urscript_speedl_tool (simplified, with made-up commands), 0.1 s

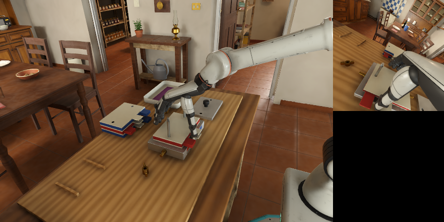R 8 470 663, -11 99 -11, -86 -4 51, 136, tips 21 -14 176, 30 146 178, 5 147 178, -18 148 173, -39 146 146. Base. Camera 566, -3 52 85, 100 5 0

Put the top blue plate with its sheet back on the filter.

speedl(in_tool([0.018, 0.053, -0.117, 0.00, 0.00, 0.00]), a=5)
rq_move(0)
set_thumb([0.000, 0.000, 0.000])
set_index([0.000, 0.000, 0.000])
set_middle([0.000, 0.000, 0.000])
set_ring([0.000, 0.000, 0.000])
set_little([0.000, 0.000, 0.000])
set_base([0.000, 0.000, 0.00])
